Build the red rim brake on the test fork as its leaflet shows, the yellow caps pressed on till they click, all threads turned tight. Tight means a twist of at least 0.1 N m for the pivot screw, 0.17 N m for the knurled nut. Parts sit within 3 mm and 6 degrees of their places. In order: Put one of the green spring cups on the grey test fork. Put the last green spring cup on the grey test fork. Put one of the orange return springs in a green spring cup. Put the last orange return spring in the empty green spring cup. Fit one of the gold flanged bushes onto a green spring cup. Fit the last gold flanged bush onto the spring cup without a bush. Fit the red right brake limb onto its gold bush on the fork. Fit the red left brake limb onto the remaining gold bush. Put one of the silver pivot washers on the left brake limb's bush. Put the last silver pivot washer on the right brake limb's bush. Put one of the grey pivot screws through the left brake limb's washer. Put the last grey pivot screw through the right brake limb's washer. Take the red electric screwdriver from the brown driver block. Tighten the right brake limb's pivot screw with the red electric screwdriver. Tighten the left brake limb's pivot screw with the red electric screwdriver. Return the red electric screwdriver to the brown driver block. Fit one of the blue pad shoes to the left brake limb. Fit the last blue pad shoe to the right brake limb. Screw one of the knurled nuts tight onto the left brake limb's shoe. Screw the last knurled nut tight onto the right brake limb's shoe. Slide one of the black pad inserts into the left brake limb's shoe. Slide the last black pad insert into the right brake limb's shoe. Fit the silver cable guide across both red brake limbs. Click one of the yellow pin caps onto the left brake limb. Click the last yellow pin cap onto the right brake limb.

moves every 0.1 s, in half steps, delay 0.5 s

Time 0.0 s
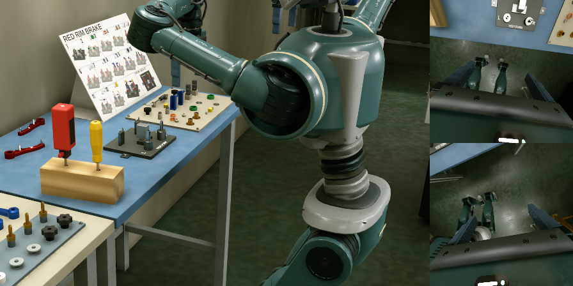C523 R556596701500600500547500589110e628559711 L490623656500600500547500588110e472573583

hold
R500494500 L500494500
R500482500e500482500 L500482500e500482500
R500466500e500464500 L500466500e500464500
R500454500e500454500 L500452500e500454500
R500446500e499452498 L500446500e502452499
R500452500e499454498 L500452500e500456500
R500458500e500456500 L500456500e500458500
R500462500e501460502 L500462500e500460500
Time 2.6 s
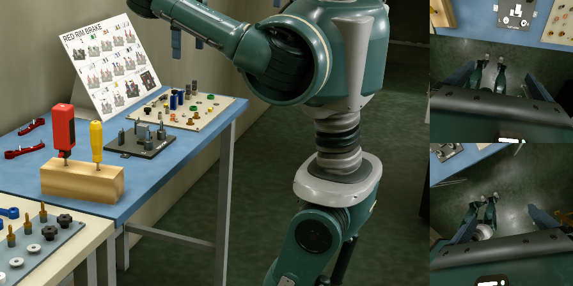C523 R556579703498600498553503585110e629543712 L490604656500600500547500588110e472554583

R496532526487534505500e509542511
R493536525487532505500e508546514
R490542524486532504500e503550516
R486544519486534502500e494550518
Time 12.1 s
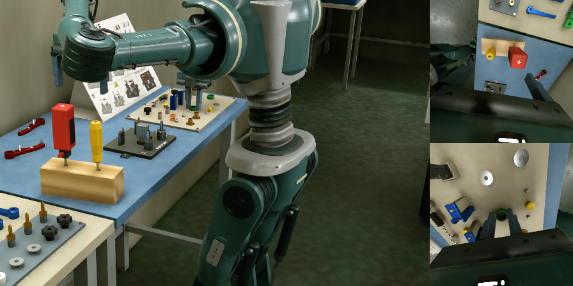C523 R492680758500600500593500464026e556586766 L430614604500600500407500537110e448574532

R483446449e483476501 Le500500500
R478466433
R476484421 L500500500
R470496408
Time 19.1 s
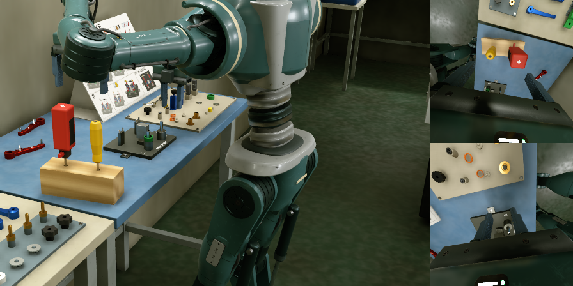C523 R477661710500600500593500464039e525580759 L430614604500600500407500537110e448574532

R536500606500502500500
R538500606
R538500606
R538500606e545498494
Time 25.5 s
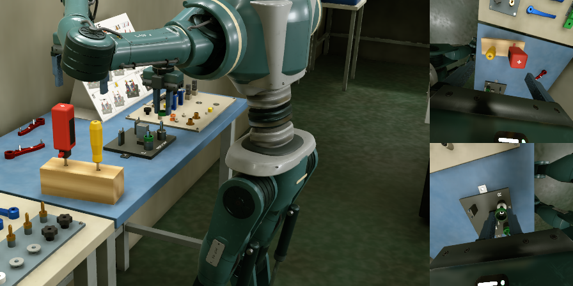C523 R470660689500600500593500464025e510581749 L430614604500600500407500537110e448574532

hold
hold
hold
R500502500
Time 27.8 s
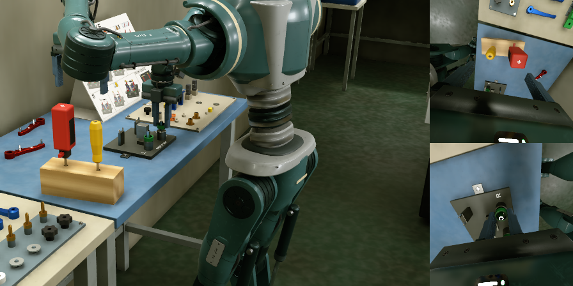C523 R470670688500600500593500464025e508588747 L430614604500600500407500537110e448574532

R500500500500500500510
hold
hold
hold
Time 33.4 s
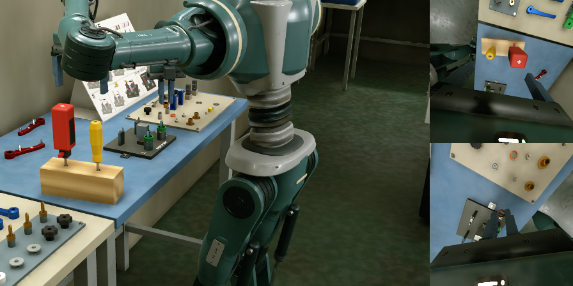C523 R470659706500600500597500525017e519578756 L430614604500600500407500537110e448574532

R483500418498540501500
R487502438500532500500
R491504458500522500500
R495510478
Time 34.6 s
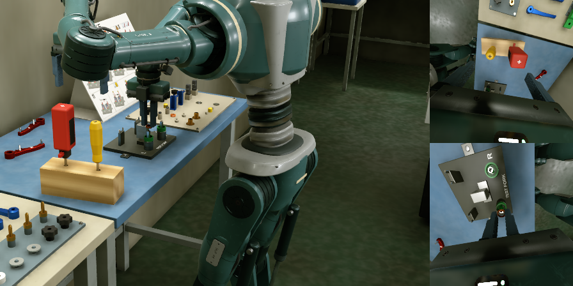C523 R462662669501600500593499463017e495584732 L430614604500600500407500537110e448573532

R500502500501500502500
R500504500503500503500
R500506500
R500508500
R500510500
R500512500
R500512500
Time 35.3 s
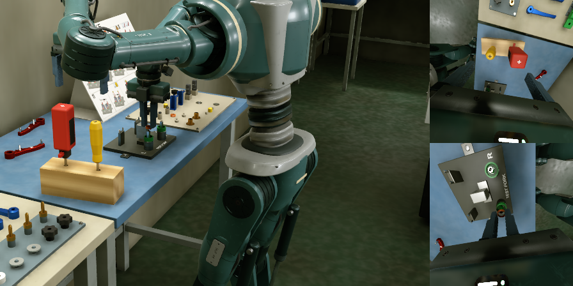C523 R462663669500600501593501464017e494584732 L430614604500600500407500537110e448573532

R499510498
R499510498
R500510500
R500510500
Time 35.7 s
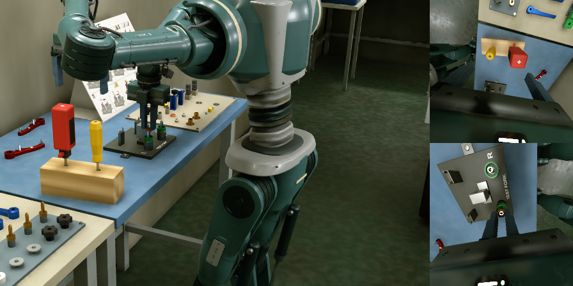C523 R462665669499600502593501464017e494585732 L430614604500600500407500537110e448573532

R500510500
R500510500
R500510500
R500508500
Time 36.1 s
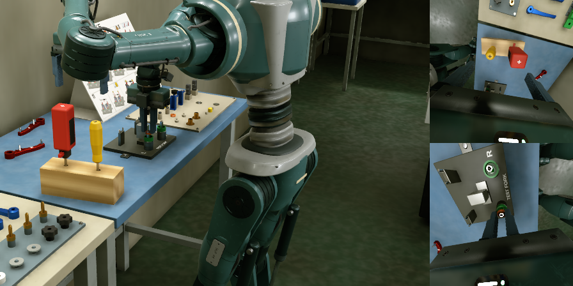C523 R462667669499600502593501464017e494586731 L430614604500600500407500537110e448573532

hold
hold
hold
R500500500500500500510
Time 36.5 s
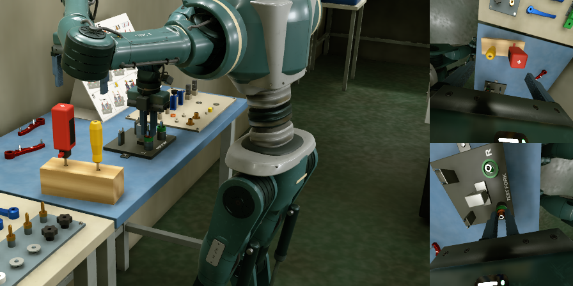C523 R462669669499600502593501464017e494588731 L430614604500600500407500537110e448573532

hold
hold
hold
R500488500
R501470502
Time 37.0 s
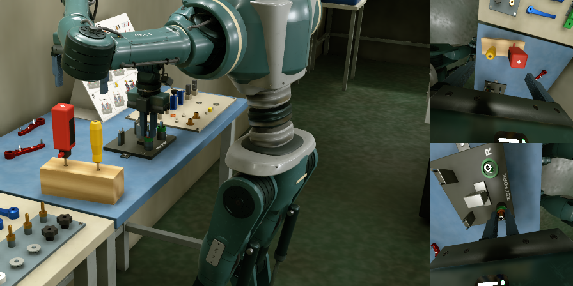C523 R462670669499600502593501464017e494588731 L430614604500600500407500537110e448573532

R501460508
R503462516500498500500
R506472530500496500503
R508486544500494500500
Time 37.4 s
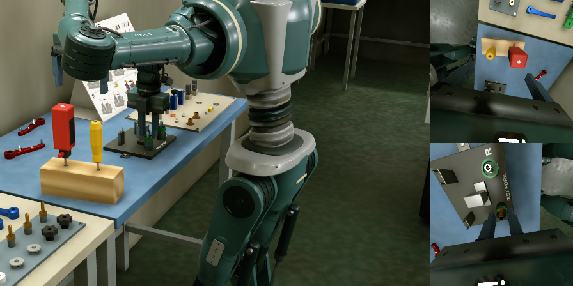C523 R462669669499600502593501464027e494588731 L430614604500600500407500537110e448573532

R513496562499492498500
R516500580499488498500
R516500595500486500500e558480560
R517500601500486500500
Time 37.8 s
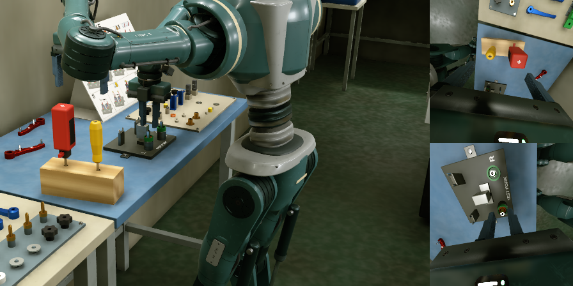C523 R463661672499600502594502465028e496583735 L430614604500600500407500537110e448573532

R519500603499486498500
R519500603499486498500
R519500603500486500500
R520502604500486500500
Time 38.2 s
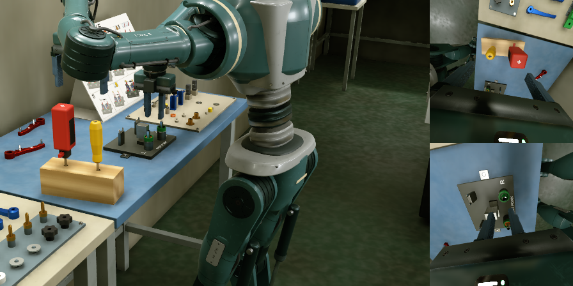C523 R465661686500600501596501472030e503582743 L430614604500600500407500537110e448573532

R519502601500486500500
R515502593500488500500
R513510581500488500500
R512524569500490500500e533504510
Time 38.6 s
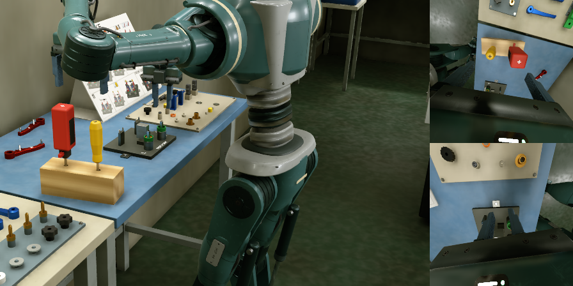C523 R470661708500600501598500482030e518579755 L430614604500600500407500537110e448574532

R510540554500492500500
R507552536
R505552517
R501540508
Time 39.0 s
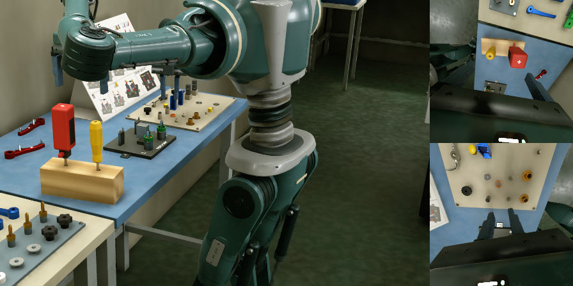C523 R474661729499600500600501491030e534578762 L430614604500600500407500537110e448574532

R499524503
R500512500
R499506498
hold
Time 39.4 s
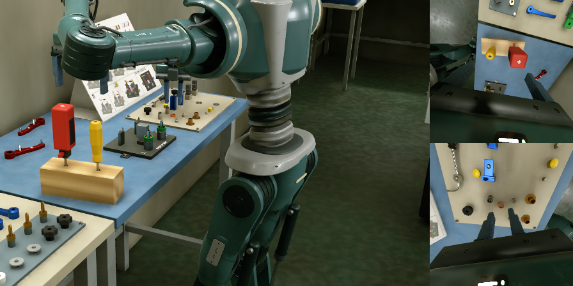C523 R476670739500600500600500496030e539581764 L430614604500600500407500537110e448573532

R500500500
hold
hold
hold
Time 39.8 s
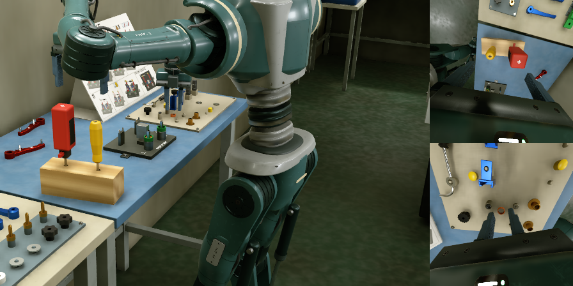C523 R476675740500600500600500496030e538584763 L430614604500600500407500537110e448573532

R498510501500498500500
R498518501
R500520500
R500514500
R500508500
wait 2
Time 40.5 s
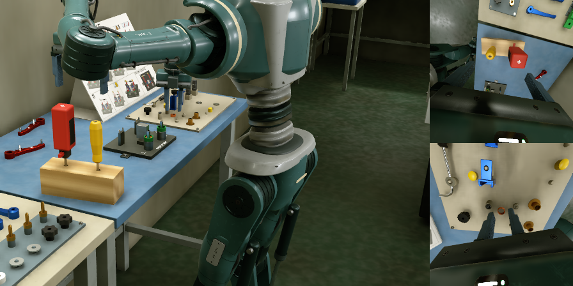C523 R476677740500600500600500497030e537585763 L430614604500600500407500537110e448573532

R500500500500500500470
hold
hold
hold
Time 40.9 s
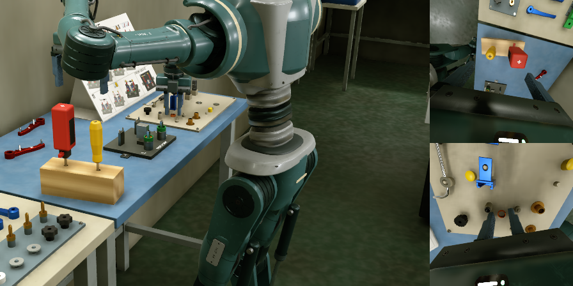C523 R476679740500600500600500497030e537586763 L430614604500600500407500537110e448573532

hold
hold
R500478500
R501456497
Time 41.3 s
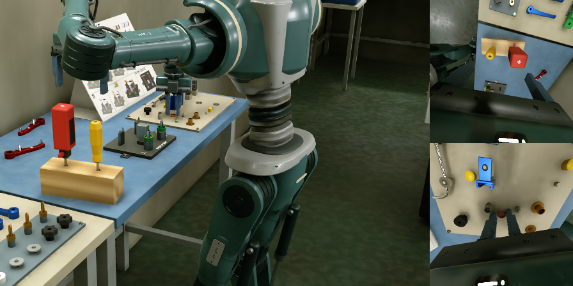C523 R476679740500600500600500497018e537586763 L430614604500600500407500537110e448573532

R500438494
R498432486500502500500e506464504
R497436467499506498500
R496450450499510498500
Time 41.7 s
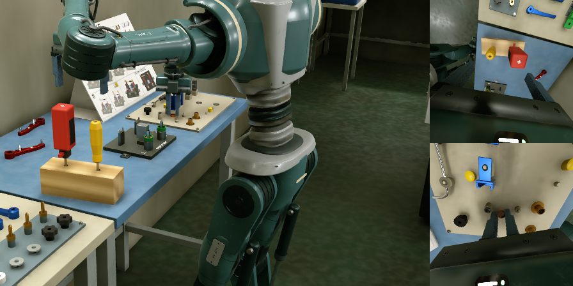C523 R476678740500600500600500497017e537585763 L430614604500600500407500537110e448573532

R494466435500512500500
R493482427500514500500
R490494415500518500500
R488500405499520498500
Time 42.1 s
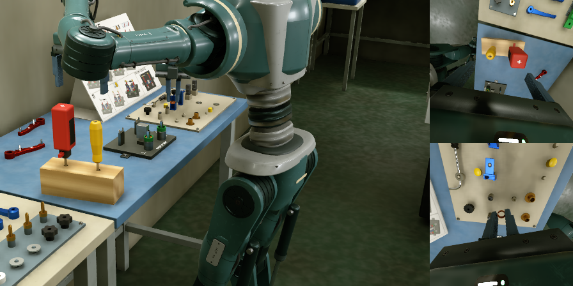C523 R475665738499600500600501496017e539580764 L430614604500600500407500537110e448573532

R490502398499518498500e430502469
R490500398500518500500e427504461
R490500404500518500500e434506461
R491500417498518501500e442506461
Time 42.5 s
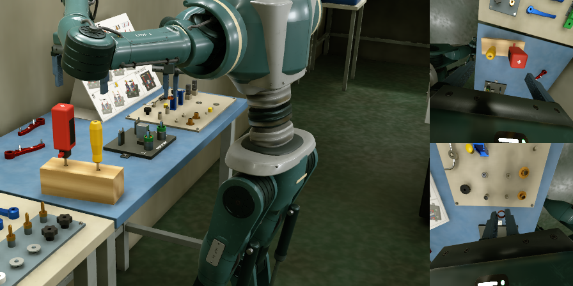C523 R474659723499600500599501486017e534577762 L430614604500600500407500537110e448573532

R493502438498514501500
R495504457498508501500
R497510477500504500500
R498514490500502500500
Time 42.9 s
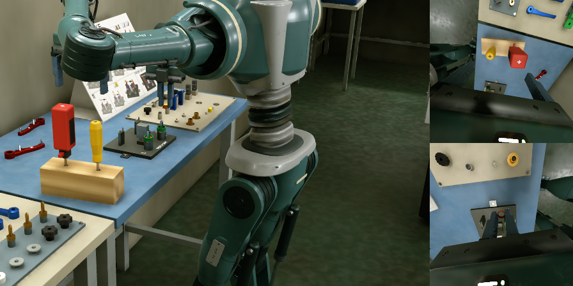C523 R471659701500600500596500472017e519578756 L430614604500600500407500537110e448574532

R501512497
R500508500
R500504500
hold
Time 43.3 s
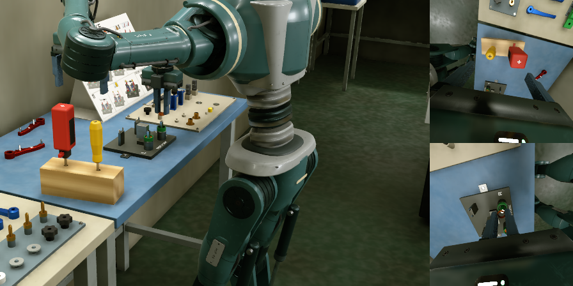C523 R470660689500600500593500464017e509579749 L430614604500600500407500537110e448574532

hold
hold
hold
R500502500
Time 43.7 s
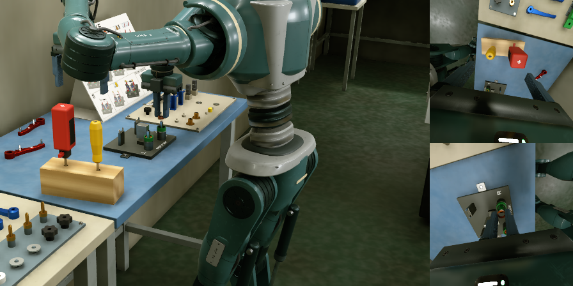C523 R470662689500600500593500463017e508581748 L430614604500600500407500537110e448574532

R501504502
R501508502
R501510502
R500510500
R500510500
R500510500
R500510500
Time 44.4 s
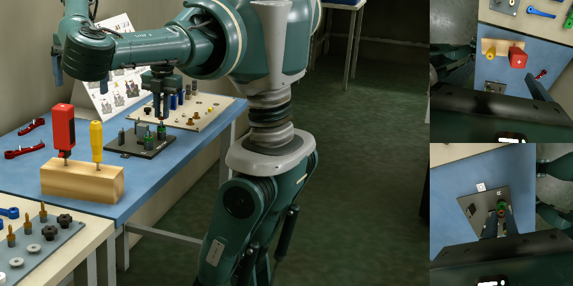C523 R470663689500600500593500464017e508581748 L430614604500600500407500537110e448574532

R500510500
R500510500
R500510500
R500510500
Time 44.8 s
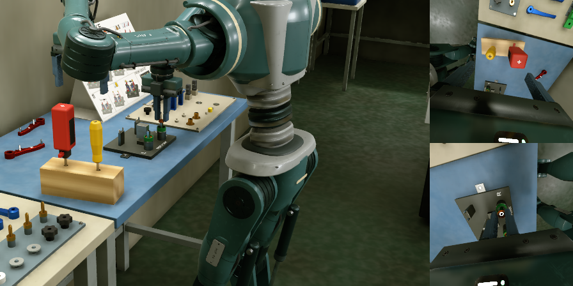C523 R470665689500600500593500464017e508583748 L430614604500600500407500537110e448574532

R500510500
R500510500
R500508500
hold
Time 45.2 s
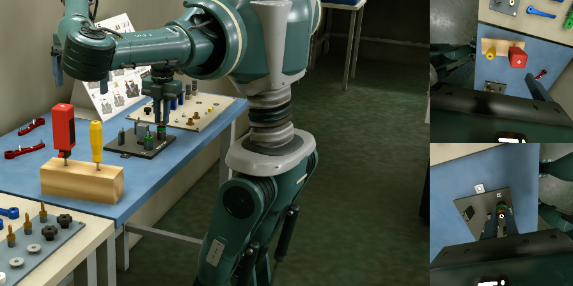C523 R470667689500600500593500464017e508584747 L430614604500600500407500537110e448574532

hold
hold
R500500500500500500510
hold
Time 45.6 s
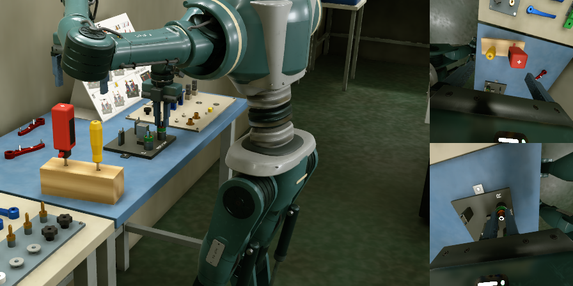C523 R470670689500600500593500464017e508585747 L430614604500600500407500537110e448574532

hold
hold
R500490500
R501472502
R503460507
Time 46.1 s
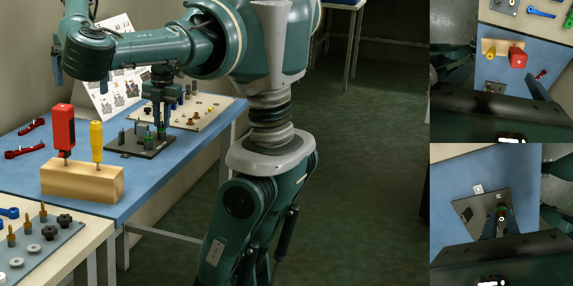C523 R470670689500600500593500464027e508585747 L430614604500600500407500537110e448574532

R508462514
R515474526
R523486540
R532496556
R542500574
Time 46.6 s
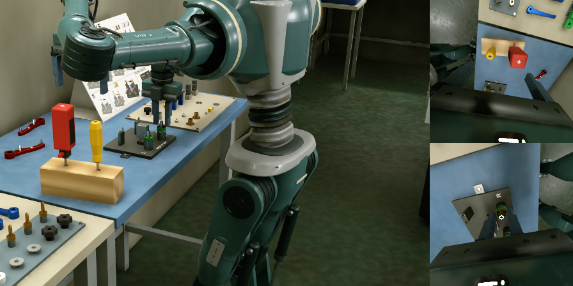C523 R470667689500600500593500464027e508584747 L430614604500600500407500537110e448574532

R548500584e583486543
R548500584e588484539
R543504577
R537514567502502499500
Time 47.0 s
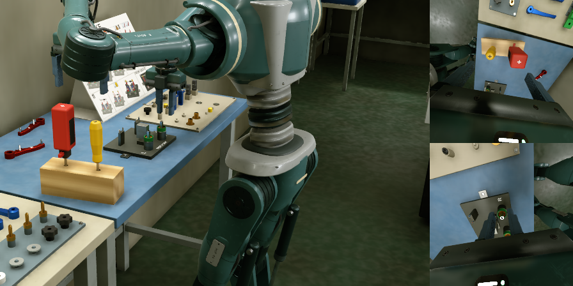C523 R473661694500600500593500464027e514580752 L430614604500600500407500537110e448574532

R528526551
R522544536
R512548523
R505540511
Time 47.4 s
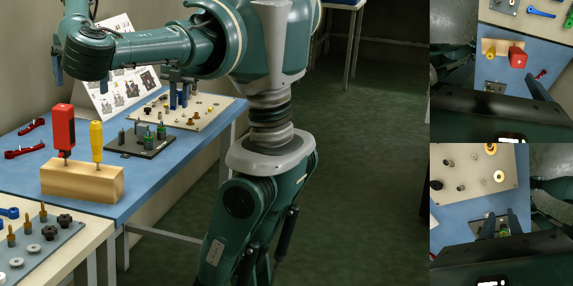C523 R484661713500600499593500464027e536577763 L430614604500600500407500537110e448574532

R501526502
R500514500
R500506500
hold
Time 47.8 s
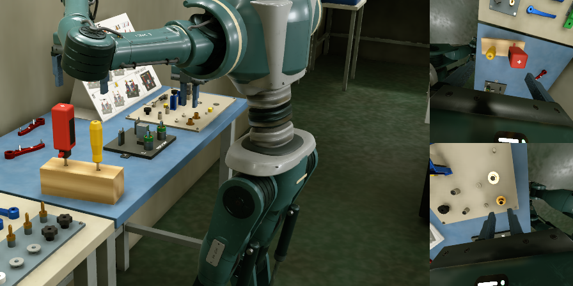C523 R490668723500600500593500463027e544581765 L430614604500600500407500537110e448574532

hold
hold
hold
hold
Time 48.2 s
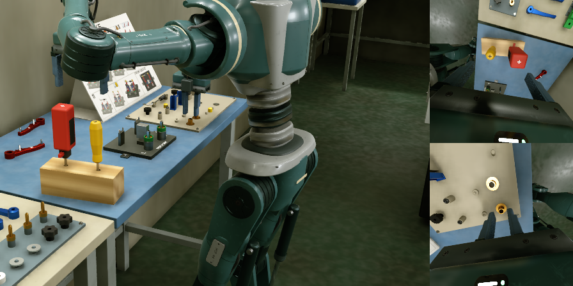C523 R490673724500600500593500463027e543583765 L430614604500600500407500537110e448574532

R500514500
R500526500
R500530500498500501500
R500524500
R500514500
Re493494499
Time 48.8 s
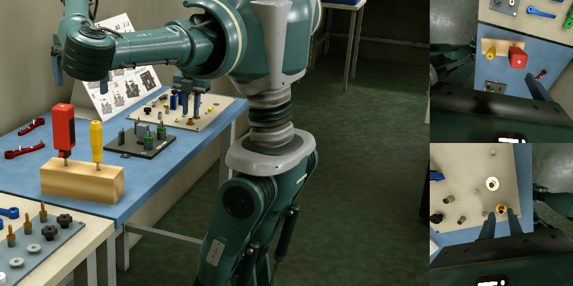C523 R490673724500600500593500463027e543583765 L430614604500600500407500537110e448574532

hold
R499498498500500500473
hold
R500500500
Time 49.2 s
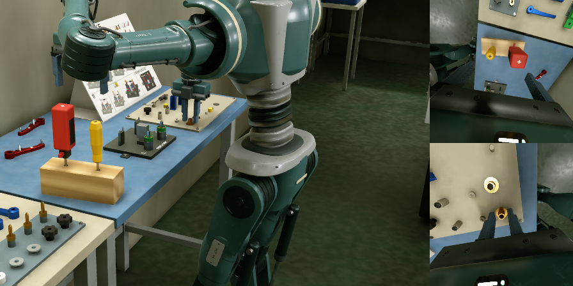C523 R490679724500600500593500463027e542586764 L430614604500600500407500537110e448574532

hold
hold
hold
R500476500
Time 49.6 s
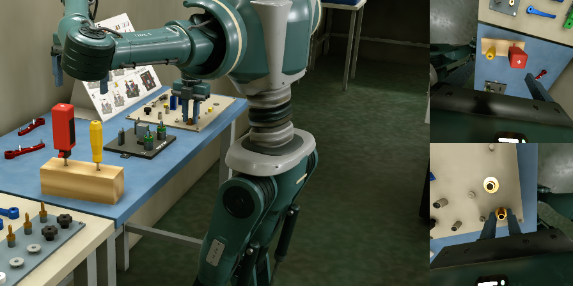C523 R490679724500600500593500463019e541585764 L430614604500600500407500537110e448573532

R499450498
R496432491
R491428480
R481436460
R471452443
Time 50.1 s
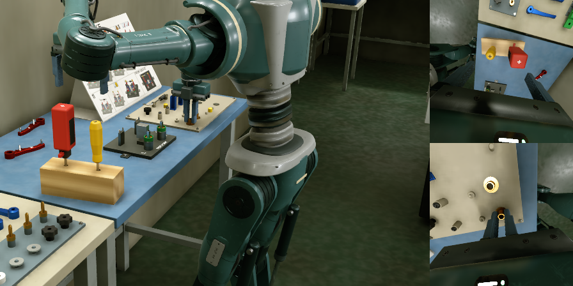C523 R490679724500600500593500463014e542584764 L430614604500600500407500537110e448574532

R463474429502498499500
R458490420e411494468
R453498409500500500500e402498457
R451500404
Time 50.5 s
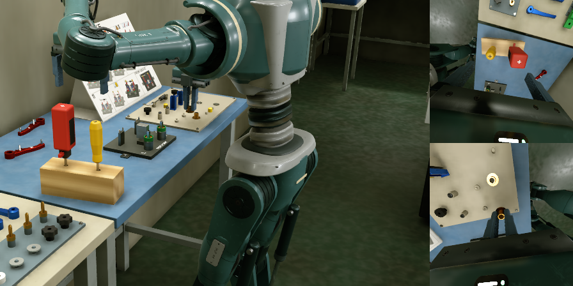C523 R489664721499600500593500463014e541578764 L430614604500600500407500537110e448573532

R451500399
R449500400
R453500403
R456500410
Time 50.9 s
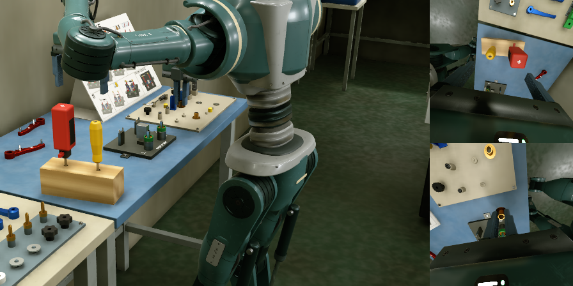C523 R482659707500600501593500464014e528577760 L430614604500600500407500537110e448573532

R463500429
R475504450
R487510475
R493514490
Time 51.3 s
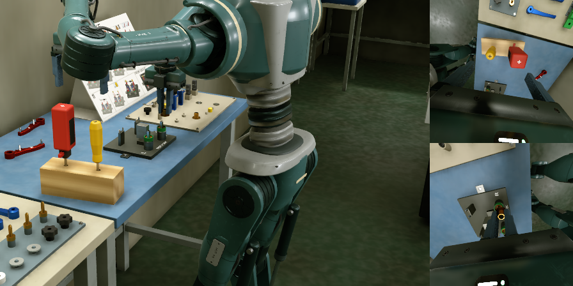C523 R471659686500600500593500463014e507579747 L430614604500600500407500537110e448573532

R498512496
R499508498
hold
hold
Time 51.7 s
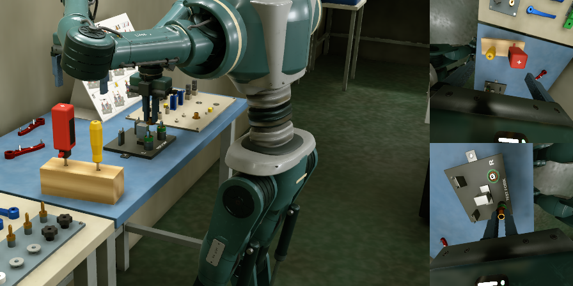C523 R463659670500600500593500463014e496582734 L430614604500600500407500537110e448573532

hold
hold
hold
R500502500
